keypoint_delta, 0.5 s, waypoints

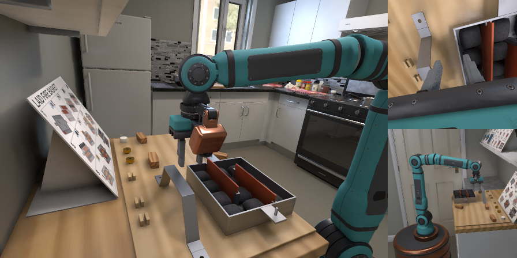R 9 252 484, 1 100 -1, 92 0 40, 41. Camera 355, 2 32 95, 100 -7 0

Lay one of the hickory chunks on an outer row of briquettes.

R391527625498501502497501503
